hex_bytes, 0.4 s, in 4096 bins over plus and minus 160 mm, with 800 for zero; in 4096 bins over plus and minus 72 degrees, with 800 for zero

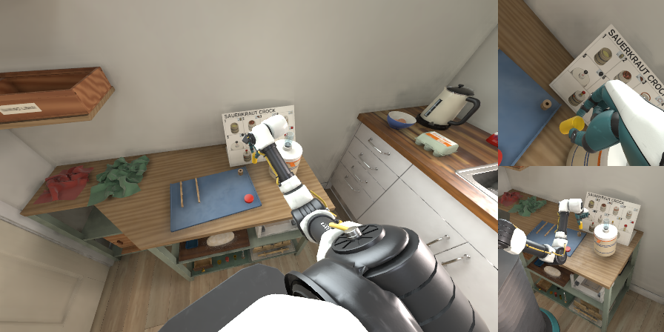R 25 525 580, 0 100 0, -48 0 88, 11, tips 15 28 124, 15 63 125, 7 45 67, -10 41 59, -21 41 54. Base. Head -32 46. Camera 1535, 0 72 69, 100 0 0

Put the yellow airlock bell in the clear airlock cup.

4B580F3A27FD80287CFFF800800800800800800800800800800800800800800800800800800800800
